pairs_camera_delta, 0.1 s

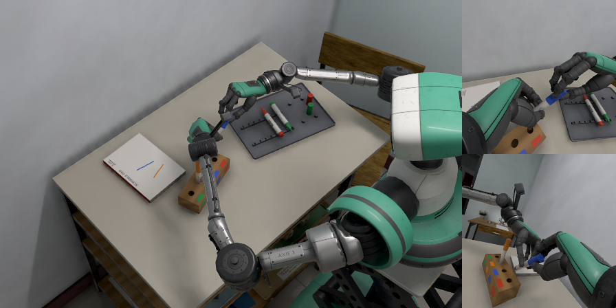R -7 -106 1714, -54 80 24, -70 -28 -66, 8, tips 15 36 124, 25 60 126, 6 60 124, -10 43 55, -22 42 50. L -40 -60 1723, 47 13 87, 66 61 -44, 9, tips 11 -34 124, 16 -58 125, 4 -58 125, -12 -58 121, -27 -54 109. Base. Camera 1486, 3 -59 -80

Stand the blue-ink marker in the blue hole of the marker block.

R: position x=+0 y=-1 z=-1 grip=-8 thumb thumb_x=+3 thumb_y=+24 thumb_z=-11 index index_x=-3 index_y=-13 index_z=-5 middle middle_x=+0 middle_y=-11 middle_z=-5 ring ring_x=+0 ring_y=-1 ring_z=+0 little little_x=+0 little_y=+0 little_z=+0 | L: position x=-1 y=+1 z=+1 rotation rx=-0.2 ry=-0.1 rz=-0.1 grip=-9 thumb thumb_x=+1 thumb_y=-10 thumb_z=-3 index index_x=+2 index_y=+5 index_z=-2 middle middle_x=+0 middle_y=+3 middle_z=-1 ring ring_x=+0 ring_y=+1 ring_z=-1 little little_x=+0 little_y=+0 little_z=+0 | base forward=+0 left=+0 turn_left=+0.0
